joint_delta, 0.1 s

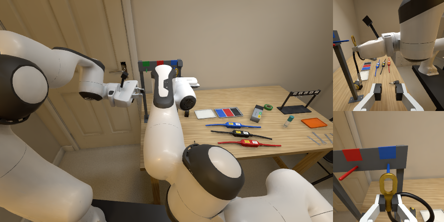R joints -75 -68 92 101 159 6 93, 659 12 374, 97 20 -11, 19 -98 -7, 9. L joints 7 -3 -11 136 87 92 47, 528 183 351, 0 -100 0, -100 0 0, 23. Camera -79 6 745, 77 6 -64, 8 -100 0

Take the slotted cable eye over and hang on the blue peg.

R468497512467498499504491 L500499500500500500500500
